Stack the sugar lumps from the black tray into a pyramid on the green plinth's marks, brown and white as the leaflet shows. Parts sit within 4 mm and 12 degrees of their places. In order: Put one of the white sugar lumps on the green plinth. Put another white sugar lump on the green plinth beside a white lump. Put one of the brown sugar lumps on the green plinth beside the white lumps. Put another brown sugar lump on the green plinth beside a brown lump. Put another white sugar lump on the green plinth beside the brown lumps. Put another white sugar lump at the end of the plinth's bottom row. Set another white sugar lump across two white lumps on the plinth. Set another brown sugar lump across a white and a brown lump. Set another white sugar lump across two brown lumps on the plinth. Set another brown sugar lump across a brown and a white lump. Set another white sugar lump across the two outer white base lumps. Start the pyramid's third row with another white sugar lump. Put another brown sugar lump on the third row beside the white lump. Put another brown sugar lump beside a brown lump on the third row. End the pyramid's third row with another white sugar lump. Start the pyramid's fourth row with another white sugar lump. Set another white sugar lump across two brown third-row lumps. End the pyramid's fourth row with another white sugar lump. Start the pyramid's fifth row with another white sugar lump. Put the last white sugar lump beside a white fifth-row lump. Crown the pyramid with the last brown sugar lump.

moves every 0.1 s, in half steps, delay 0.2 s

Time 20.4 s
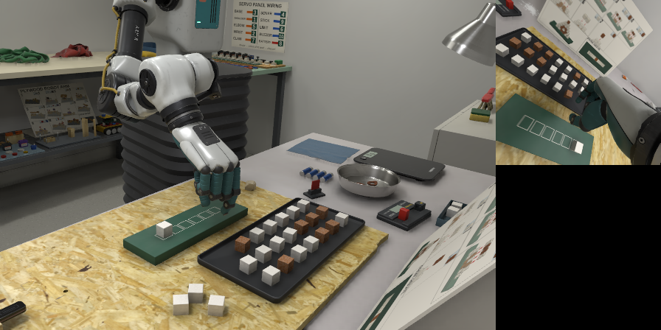C520 R494578410499600500580500440014t515526624i515568625m507542572r490540566l478540559e435552489

R554522510
R528524507
R512518505m500500501
R502510501
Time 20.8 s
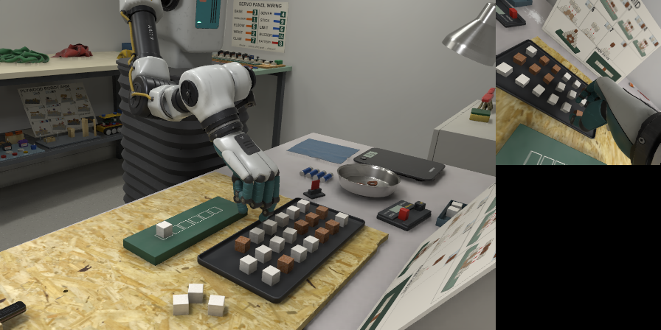C520 R509582412499600500580501441014t515526624i515568625m506543574r490540566l479539560e450551492

R500502503
hold
hold
R500510503
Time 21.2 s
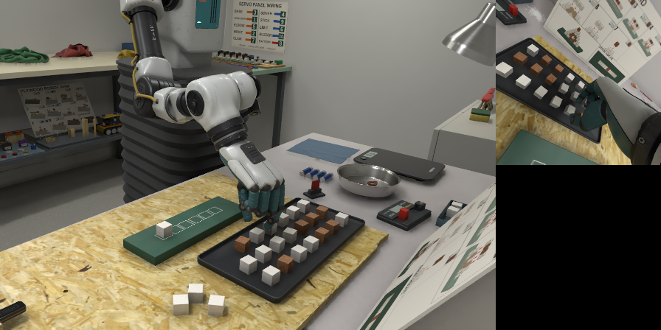C520 R510585412499600500580501441014t515526624i515568625m506543574r490540566l479539560e451551492

R500522503498502499500
R499528502
R499522502
R499512502
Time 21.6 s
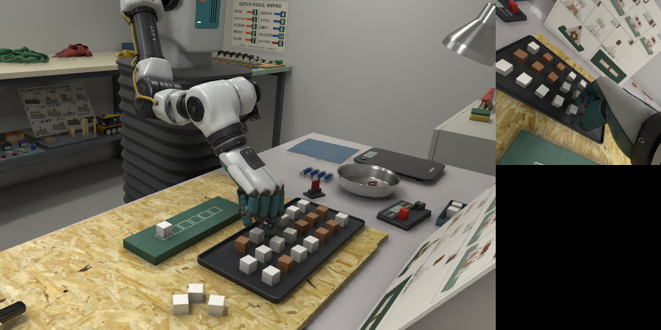C520 R510588412500600500580500440014t515526624i515568625m506543574r490540566l479539560e451552493

R499504504
hold
hold
hold
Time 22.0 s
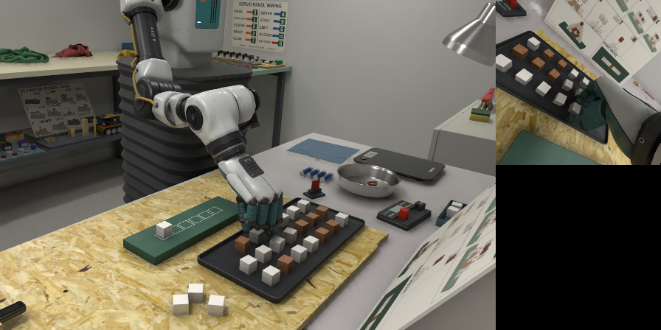C520 R510591412500600500580500440014t515526624i515568625m506543574r490540566l479539560e451553494

R502496501t500504500i500496500
R502498501
hold
R500498500t500504500i500496500
Ri500496500
R499492502t500501500i500499500
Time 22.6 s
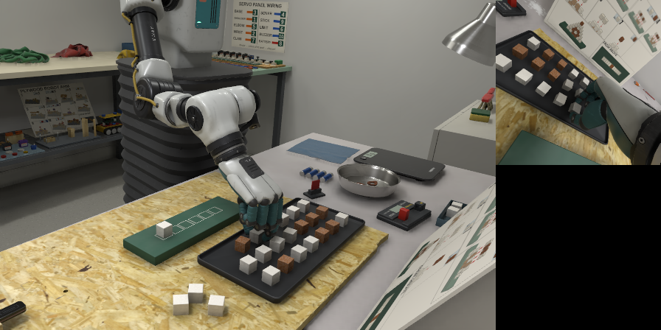C520 R510591412500600500580500440009t515530624i516564625m506543574r490540566l479539560e451553494

R500478503t500504499i500495499m500500498r500500499l500500499
R495462503t500509497i501491497m500500497r500500497l500500497
R475442503t500510497i501490497l501500497
R448432504t501511497i502489497m500500497r500500497
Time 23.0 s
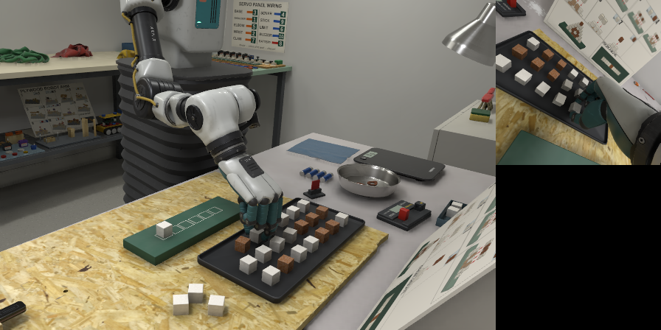C520 R510590412500600500580500440007t515531624i515563625m506543574r490540566l479539560e451552494

R418442502m500500497r500500497l501501497
R398462502501502498500m500500497
R388480501503502500500m500500497r500500497
R392488502m500500497r500500497l500500498
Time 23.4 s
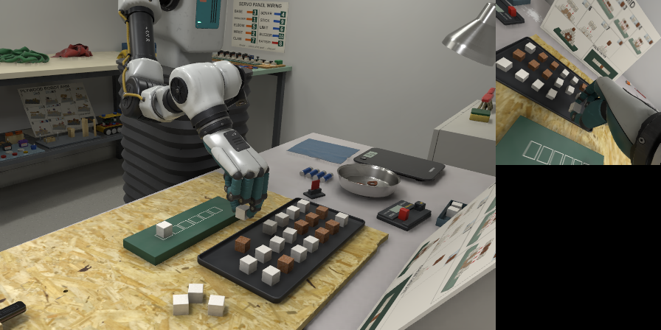C520 R501579412500600499580499440006t515532624i516562625m506543570r490540562l479539556e442553491

R408500502
R431510503m500500497r500501497l500500498
R460518501
R483520502
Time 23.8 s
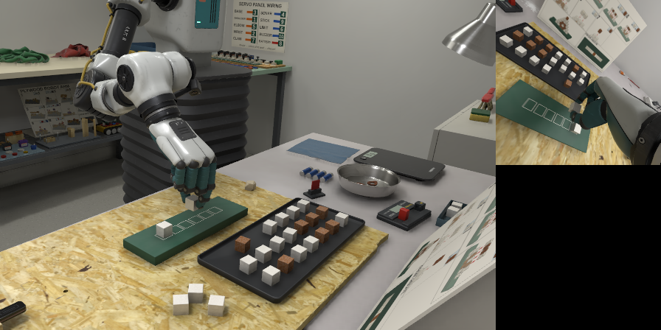C520 R480577411500600500579500439006t515532624i516561625m506544567r490540559l479540553e417550489

R496512502m500501498r499501499l500501499
R499502502
hold
Rm500501499r500502499l500501499
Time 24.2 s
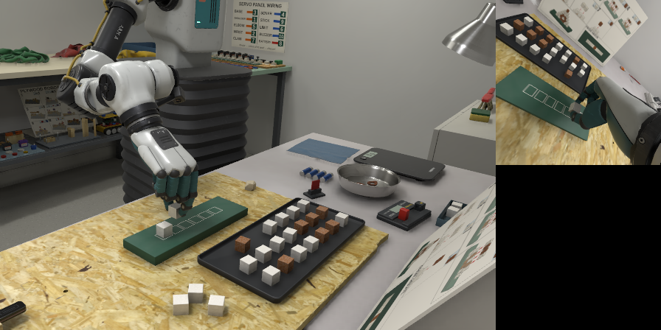C520 R475581411500600500579500439006t515532624i516561625m506544564r490541557l479540552e411549490

hold
R500502503
R499512504
R499522504
R499526504
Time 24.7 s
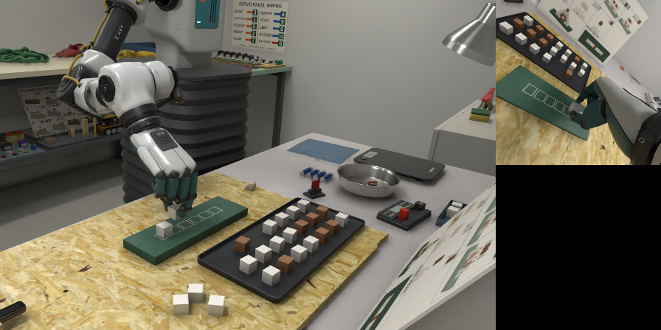C520 R474582411500600500579500439007t515532624i516562625m506545563r490543556l478542551e411549490

R500522503
R499516502499502502500
R499508502
hold
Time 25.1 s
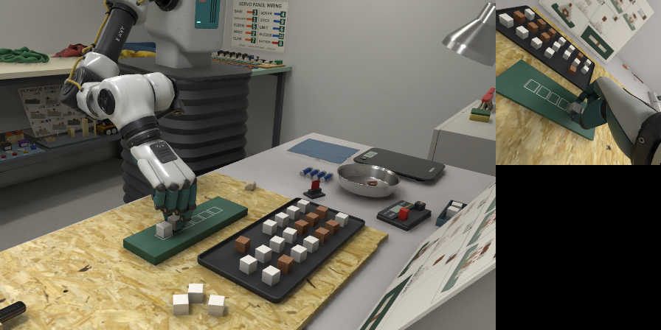C520 R474587412500600500579500439007t515532624i516562625m506545563r490543556l478542551e411551491

hold
R500498503t501506499i501495499
R500496503t500499500i500499500
Rt500498500i500502500
R500496503t500496500i500504500
R500494503
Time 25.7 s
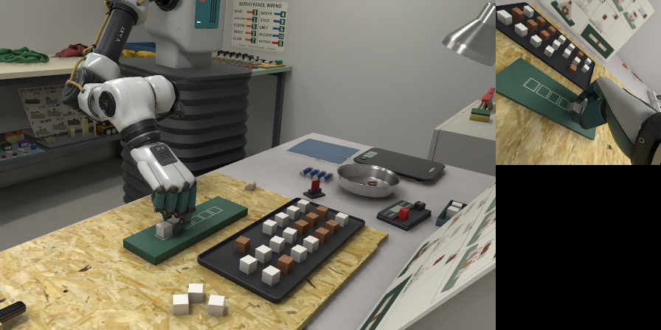C520 R474588412500600500579500438008t515531624i516562626m506545563r490543556l478542551e412551492

R500488503
R500476503i499502500m500499505r500498504l500498504
R504464501t500499500m500498507r500499504l500499503
R524452496498496499500m500498507r500498507l501498506
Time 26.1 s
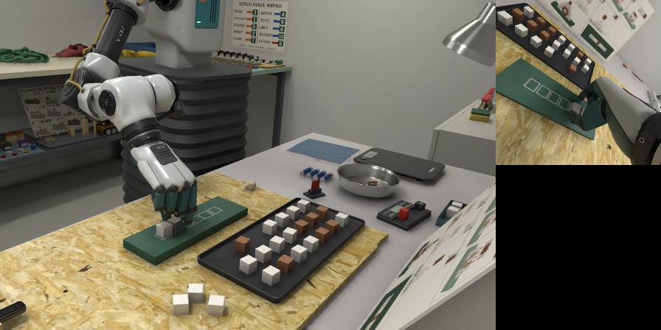C520 R474587412500600500579500438013t515528624i516566626m506545563r490543556l478542551e412551492

R547448490500492500500t500499500m500498504
R574460483500488500500m500499503r500500504l500500503
R590482478500486500500m500500502r500500502l500500502
R597500479500486500500m500500502r500500502l500500502
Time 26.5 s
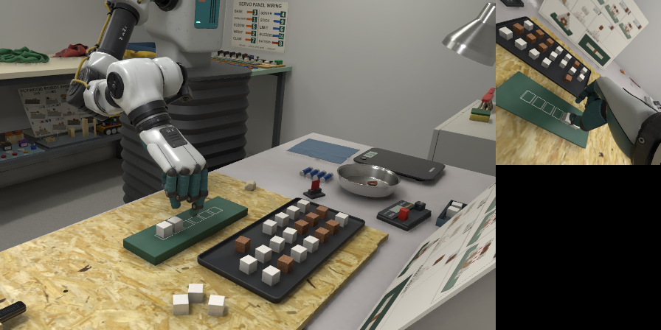C520 R480578410500600500581500441013t515527624i515567626m506543570r490540563l479539557e416550489

R592508480500488500500m500500502
R572518484500490500500m500501502r500500502
R553524489498494499500
R527524496
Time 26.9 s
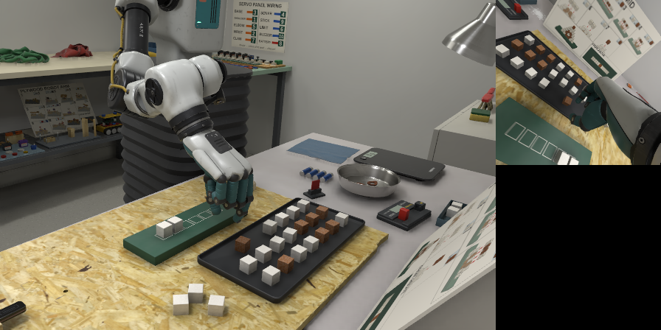C520 R499579405500600501586500449013t515527624i515567626m507542573r490541565l478539559e439548485

R512518502m500501501
R502508501
R500502503
hold
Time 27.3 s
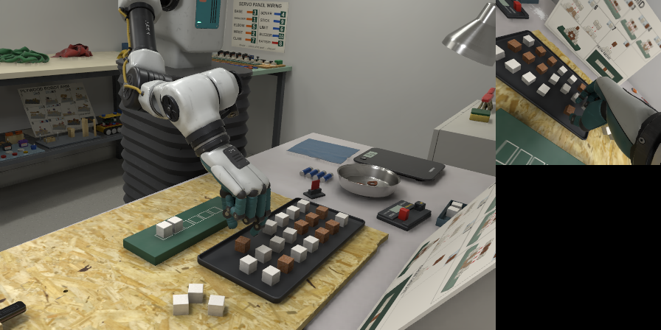C520 R504584404500600500587500450014t515527624i515567626m507543574r490541566l478539559e447546485

hold
R500510503
R500524503499498502500
R499528502
R500522500
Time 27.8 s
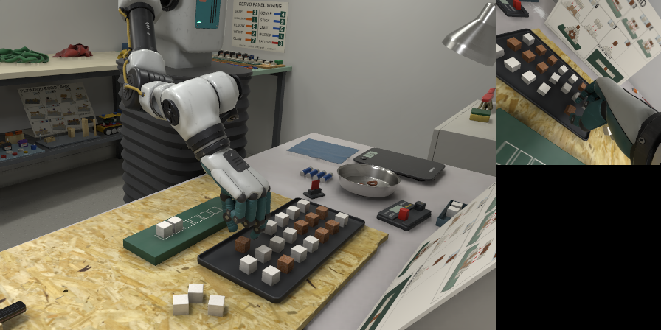C520 R504586404500600500587500450014t515527624i515567626m507544574r490541566l478539559e447546485

hold
R500502503
hold
hold
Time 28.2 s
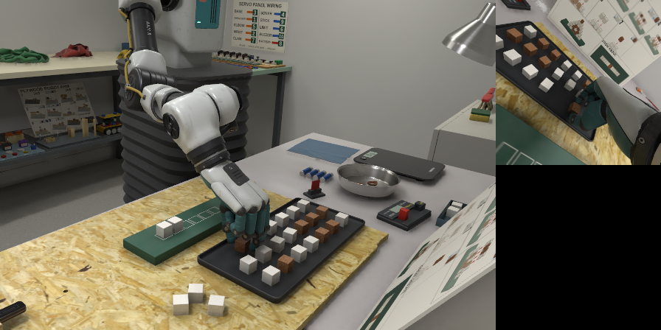C520 R504591403500600500587500451014t515527624i515567626m507544574r490541566l478539559e448546486

Rt500504500i500494500
R500498503
Rt500504500i500494500
Rt500504500
Rt500502500i501496499
R500494503t500506498i501492497m500500498r500500498l500500499
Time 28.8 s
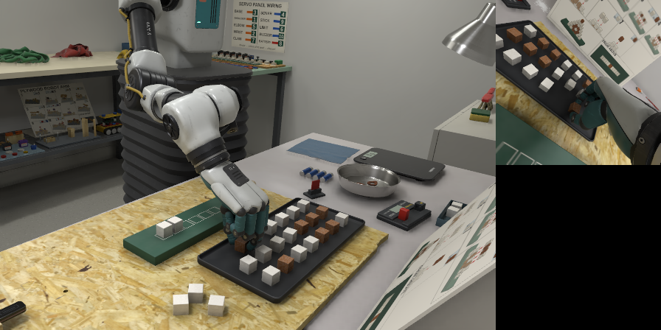C520 R504591403500600500587500451008t515530624i515562626m507544574r490541566l478539559e448547486

R500482503t501510497i502488496m500500497r500500497l501500497
R497466503500502500500
R485444509500504500500t501512497m500500497r500500497
R469434519500508500500m500500497r500500497l501500498
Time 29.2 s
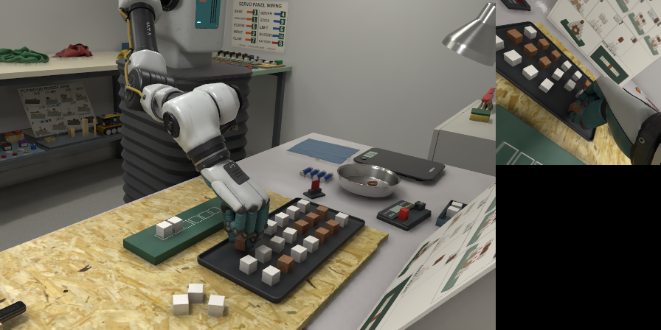C520 R504590404500600500587500451007t515530624i516560625m507544572r490541564l479539557e448547486

R443440531500512500500m500500497l500500498
R422458542500514500500m500500497r500500497l500500498
R412476547502514501500m500500497l500500498
R418488547503512500500m500500497r500500497l500501498
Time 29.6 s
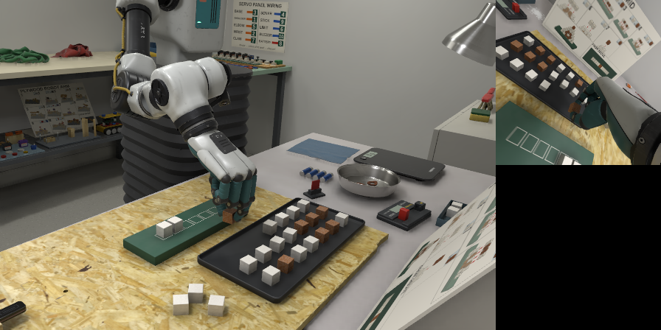C520 R496578407500600499584500445007t515531624i516560625m507544569r490540561l479540555e440549487

R433502538503510500500
R449514528m500500497r500501498l500501498
R473520517
R488518508500500500500
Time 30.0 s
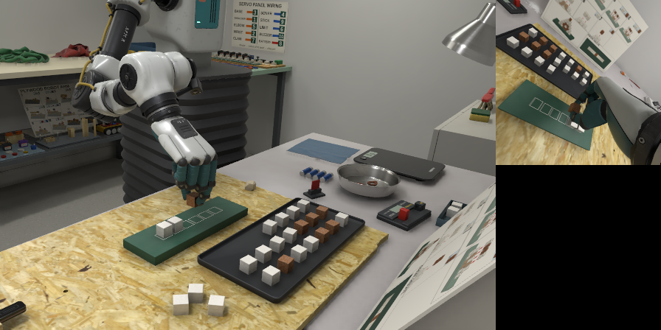C520 R481577415500600500579500439007t515531624i516560625m507544566r490540558l479540553e418552491

R499510504m500501498r499501499l500501499
hold
hold
Rt502511497r500501499
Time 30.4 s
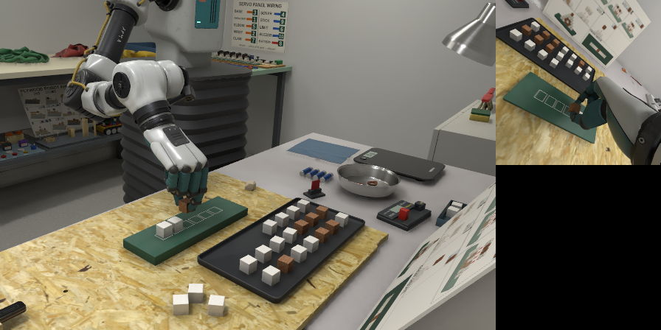C520 R478581417500600500579500439007t515531624i516560625m507545563r490542557l478541551e412552493

hold
R499502502
R499512502
R499522502
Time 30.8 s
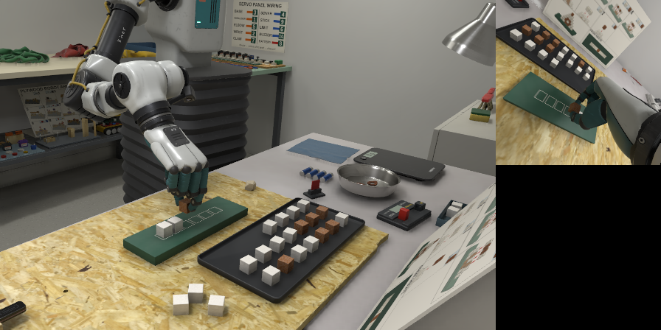C520 R478581417500600500579500439007t516531624i516560625m507545562r490542556l478542551e413552493

R499524502
R500522500
R502516501
R500510503
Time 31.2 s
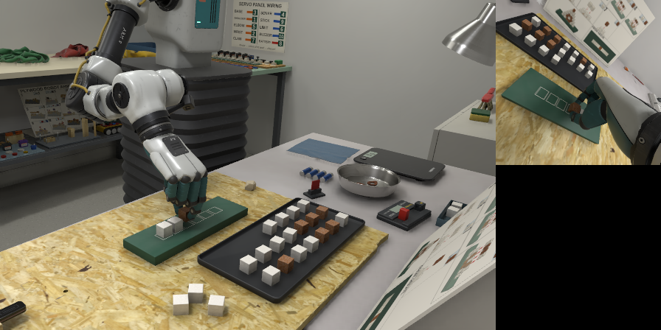C520 R478586416500600500579500439007t516531624i516560625m507545562r490543556l478542551e413553494

hold
hold
hold
Rt500506499i501495499
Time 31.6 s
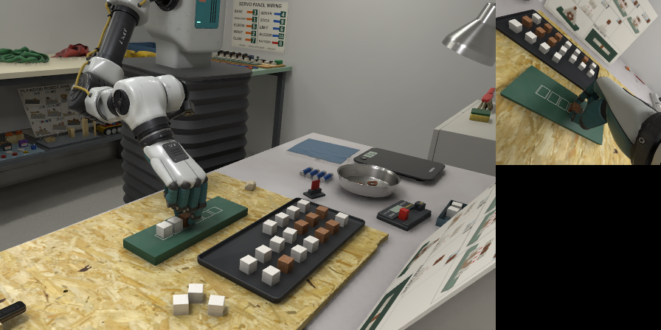C520 R478588416500600500579500439007t516531624i516561625m507545562r490543556l478542551e414554495

R500496503t500499500i500499500
Rt500498500i500502500
Rt500496500i500504500
R499494502t500496500
R500488503t500497500
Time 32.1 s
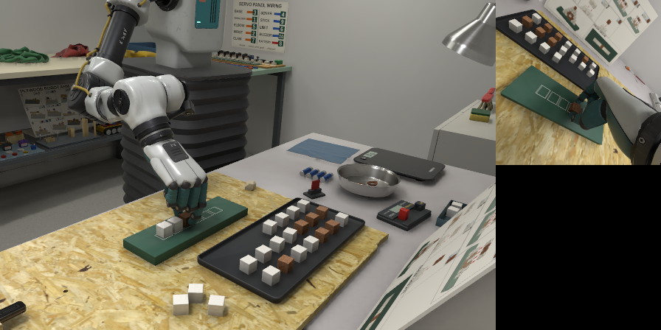C520 R478588416500600500579500439009t516529624i516562626m507545562r490543556l478542551e414554495

R502472501t500499500i500503500m500499505r500500503l500499504
R509460502m500498507r500499504l500499503
R533450501m499499508r500498507l501498506
R566450502500502500500i499501500m499499507r500499504l500499503
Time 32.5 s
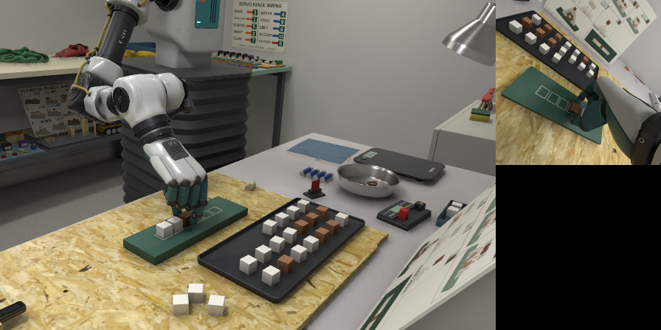C520 R478586416500600500579500439014t516526624i516566626m507545563r490542556l478541551e413554494

R595462500r500500504
R611480498500502500500m500500502r500500502l500500502
R619494500500502500500m500501502r500500502
R619498500r500500502
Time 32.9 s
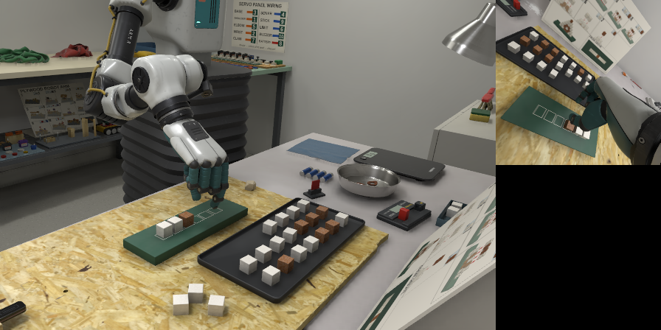C520 R489578416500600500578500438014t516526624i515568626m506543572r490541563l478540556e427555492

R615502501499502502500r500500502l501500502
R614502500
R614506500498502499500r500499501
R607508499498502499500
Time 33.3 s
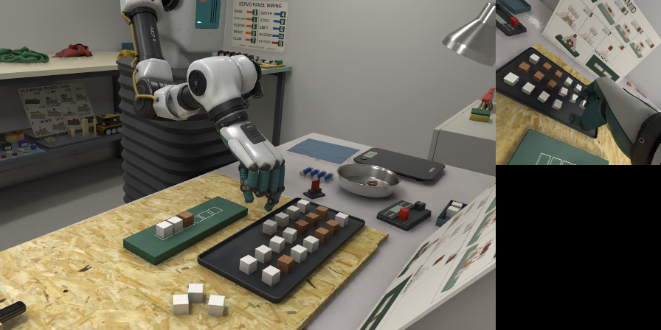C520 R513578415500600501578501437015t516526624i515568626m506544574r490541565l478540558e454552494

R588516500
R570520500497502500500
R540524502
R517520501
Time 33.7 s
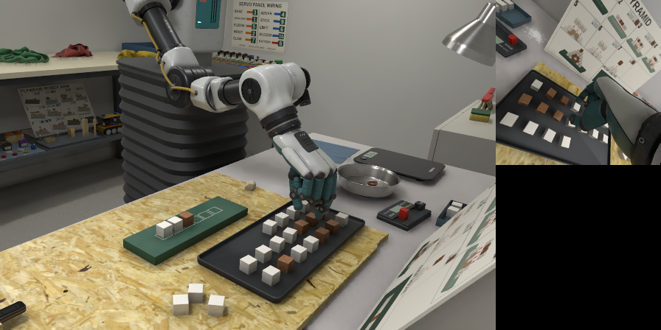C520 R534580415500600501577501436015t516526624i515568626m506544574r490540566l479540559e472543495

R502514501
hold
hold
hold
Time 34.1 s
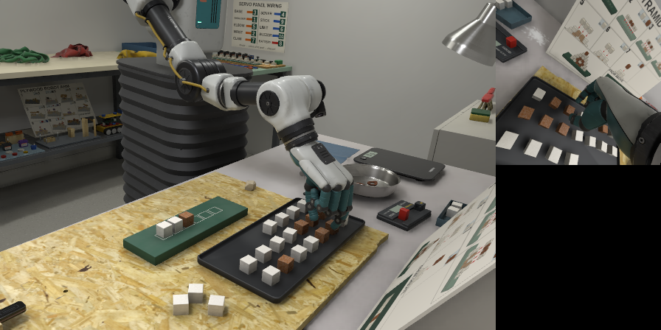C520 R540585415499600500577500436015t516526624i515568626m506544574r490540566l479540559e476539495

R500510503
R500522503
R500528503501500498500
R500522503
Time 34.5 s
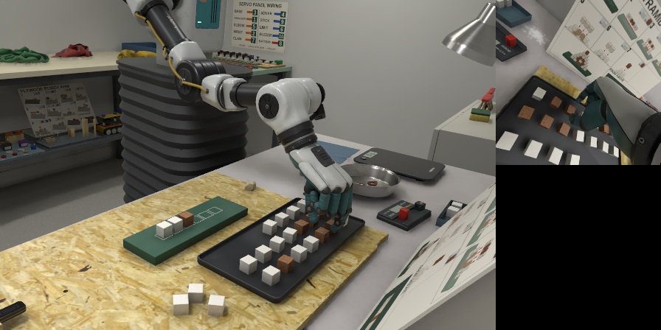C520 R540586415500600500577500436015t516526624i515568626m506544574r490540566l479540559e476540495

R499512502
hold
hold
hold
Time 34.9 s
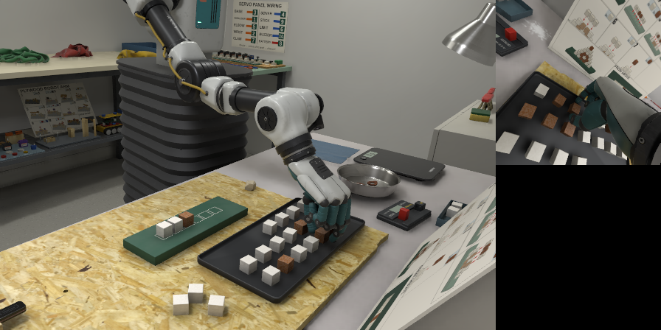C520 R540591415500600500577500436015t516526624i515568626m506544574r490540566l479540559e475540495

R499496504t499505500i500494500
R499498504
Ri501494500
Rt501500500
Rt501504499i501494498m500500499r500500499l500500499
R500494503t501509498i501490497m500500497r500500497l500500497
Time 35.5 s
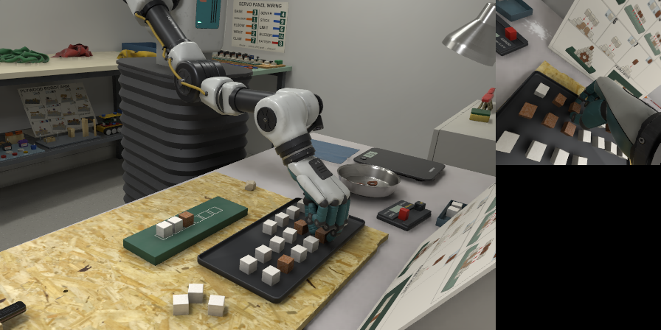C520 R540591415500600500577500436008t515530624i515563626m506544574r490540566l479540559e475540495

R500480503t500512496i501489496
R497462503m500500497r500500497
R475444505t501512497i502490497m500500497r500500497l501501498
R448436509499498502500m500500497r500500497l501501498
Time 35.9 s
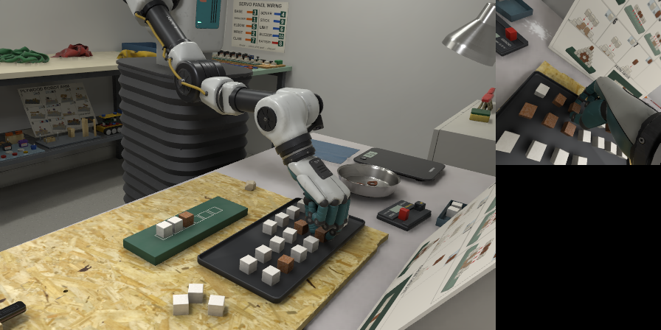C520 R540590415500600500577500436007t515531624i515561625m506544572r490540564l479540557e475540495

R417446512m500500497r500500497l501501498
R401464514500498500500i501489497m500500497r500500497l500500498
R389478515
R386484516502496501500t501510497m500500497r500501497l500500498
